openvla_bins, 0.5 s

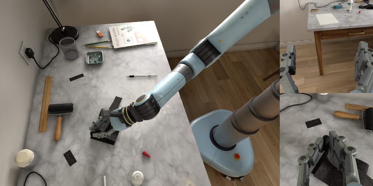R -167 145 641, -83 43 36, -28 -87 40, 13. L 669 445 442, -99 10 13, -1 -82 58, 104. Camera 735, 4 -54 -84

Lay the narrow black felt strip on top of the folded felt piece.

123 172 150 143 110 108 31 128 128 128 128 128 128 255
